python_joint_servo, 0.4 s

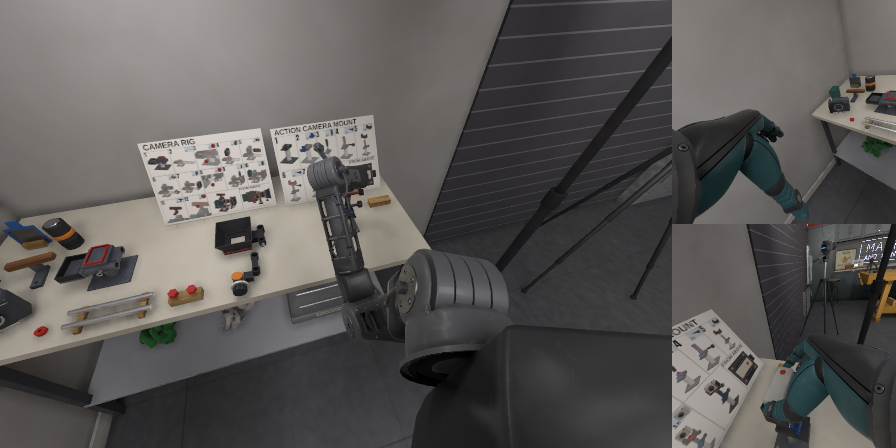R joints 11 13 62 119 -45 -96 89, 173 -759 1067, 22 -60 -77, -94 -35 1, 37, tips 21 13 124, 17 85 125, 6 45 62, -10 43 56. L joints 78 24 -47 93 47 -94 48, 632 80 1276, 13 -15 -98, -99 5 -14, 96, tips 15 12 123, 21 -106 124, 4 -106 125, -13 -107 122. Torso joints 406. Base. Head -86 46. Camera 166 -81 1572, 5 -69 -72, -100 -7 0
right.servo_j([0.188, 0.228, 1.079, 2.071, -0.779, -1.670, 1.545])
right.gripper.move(0.037)
right.move_thumb(0.021, 0.013, 0.124)
right.move_index(0.017, 0.085, 0.125)
right.move_middle(0.006, 0.045, 0.062)
right.move_ring(-0.010, 0.043, 0.056)
left.servo_j([1.370, 0.426, -0.825, 1.630, 0.814, -1.633, 0.838])
left.gripper.move(0.096)
left.move_thumb(0.015, 0.012, 0.123)
left.move_index(0.021, -0.106, 0.124)
left.move_middle(0.004, -0.106, 0.125)
left.move_ring(-0.013, -0.107, 0.122)
torso.move(0.406)
base.move(0.000, 0.000, 0.000)
head.move(-1.500, 0.806)

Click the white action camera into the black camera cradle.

right.servo_j([0.177, 0.202, 1.085, 2.061, -0.775, -1.653, 1.561])
right.gripper.move(0.022)
right.move_thumb(0.020, 0.053, 0.112)
right.move_index(0.019, 0.043, 0.115)
right.move_ring(-0.010, 0.042, 0.056)
left.servo_j([1.371, 0.430, -0.823, 1.631, 0.817, -1.635, 0.835])
torso.move(0.405)
head.move(-1.497, 0.806)
